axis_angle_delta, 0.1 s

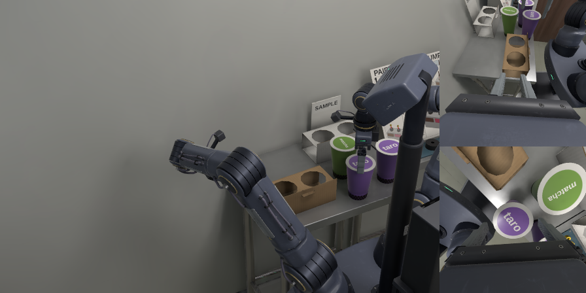R 322 -193 151, 0 0 -100, 74 -68 0, 110. L 439 173 177, -8 -78 -62, -100 10 0, 32. Base. Camera -767 860 1283, 72 -37 -58, -50 -87 -6

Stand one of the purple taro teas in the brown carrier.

right position: 0.0 -0.1 -0.5; gripper: 10.6
left position: 0.0 0.0 0.0; rotation: 0.21 -0.96 -0.19 0.1
base: 0.0 0.0 0.0
